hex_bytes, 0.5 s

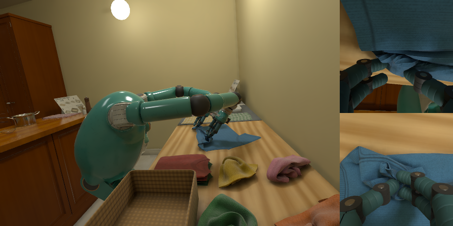R 179 329 963, -62 79 1, 1 -1 100, 0, tips 0 -5 144, 12 8 146, -12 9 146. L 146 347 1245, -64 77 0, -1 0 -100, 20, tips 0 18 143, 12 -19 145, -12 -19 145. Base. Camera 1156, -2 18 98, 99 12 0

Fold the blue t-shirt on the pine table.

7D77EF7E07F67E67F8FF28008008008008008008008008007FF7F67AD80981A7F8D1A80083781D8007E88178007E4810800800800
